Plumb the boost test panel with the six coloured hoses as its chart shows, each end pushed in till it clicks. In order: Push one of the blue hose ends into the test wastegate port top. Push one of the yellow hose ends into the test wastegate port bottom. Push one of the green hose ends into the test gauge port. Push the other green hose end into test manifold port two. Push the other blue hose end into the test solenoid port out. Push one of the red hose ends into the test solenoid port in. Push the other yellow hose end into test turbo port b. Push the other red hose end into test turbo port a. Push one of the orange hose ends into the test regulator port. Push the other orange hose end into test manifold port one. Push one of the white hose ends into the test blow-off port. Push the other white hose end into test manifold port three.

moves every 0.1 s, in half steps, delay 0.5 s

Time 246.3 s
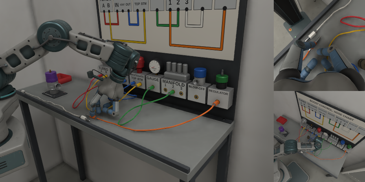C521 R456601463449586503558532575032t500470661i501500651m500520624r479500624e433521443

hold
hold
R499506504
R499502504
hold
hold
Rt500504500
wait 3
Rt500515495
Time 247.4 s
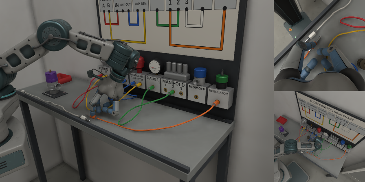C521 R456601463449586503558532575031t500471662i501500651m500520624r479500624e433520443

Rt500516494
hold
Rt500515493
Rt500515493
Rt500514493
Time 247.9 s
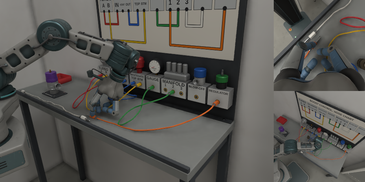C521 R456601463449586503558532575030t500471663i501500651m500520624r479500624e433520443

hold
hold
hold
R503500504t500510496
R503496504
